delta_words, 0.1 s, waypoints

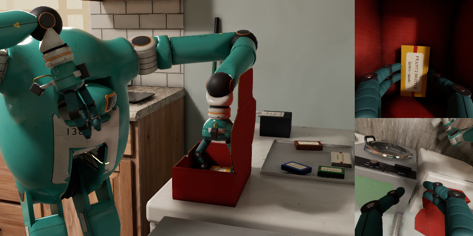R -190 229 893, 35 94 -4, 1 4 100, 37, tips 0 -28 145, 12 27 146, -12 27 146. L 108 408 1110, -2 99 -11, -95 2 31, 51, tips 0 35 145, 12 -33 147, -12 -33 147. Base. Camera 435, 0 23 97, 100 1 0

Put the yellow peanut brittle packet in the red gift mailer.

R right 0 open 1t500500500i500500500m500500500 L down 3 away 1 tipaway 0 close 14t500484496i500512497m500512497 B500500500
